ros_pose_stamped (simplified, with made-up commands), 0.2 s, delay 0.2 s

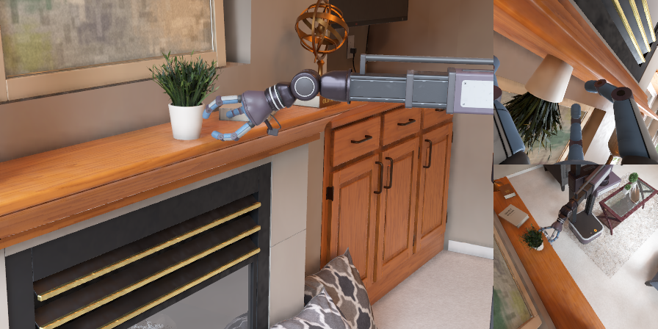R 358 -786 1102, 33 -84 -43, 93 37 0, 95, tips 0 -109 129, 21 12 147, -28 17 147. Camera 1976 352 1473, -82 -53 -23, -54 84 1
pose: {position: {x: 0.3583, y: -0.7865, z: 1.1019}, orientation: {x: 0.476, y: 0.698, z: -0.301, w: 0.442}}
gripper: {position: 0.0948}
thumb: {thumb_x: 0.0000, thumb_y: -0.1090, thumb_z: 0.1288}
index: {index_x: 0.0212, index_y: 0.0123, index_z: 0.1467}
middle: {middle_x: -0.0282, middle_y: 0.0165, middle_z: 0.1469}

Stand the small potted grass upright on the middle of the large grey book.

pose: {position: {x: 0.3783, y: -0.8384, z: 1.1025}, orientation: {x: 0.476, y: 0.698, z: -0.301, w: 0.442}}
gripper: {position: 0.0945}
thumb: {thumb_x: 0.0000, thumb_y: -0.1085, thumb_z: 0.1293}
index: {index_x: 0.0210, index_y: 0.0121, index_z: 0.1466}
middle: {middle_x: -0.0286, middle_y: 0.0165, middle_z: 0.1477}
